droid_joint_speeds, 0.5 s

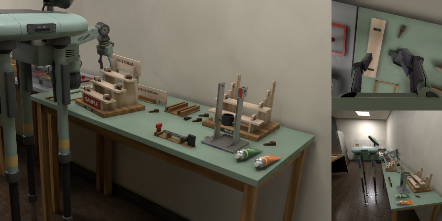R joints -75 97 71 91 90 97 -28, 740 277 125, 23 6 -97, 19 -98 -2, 74. Torso joints 617. Base. Camera -801 -1382 594, 75 58 -31, 62 -78 6

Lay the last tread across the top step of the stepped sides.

[-0.02, -0.11, 0.13, -0.29, -0.01, 0.02, 0.67, 0.38, 0.000, 0.000, 0.000, 0.000]
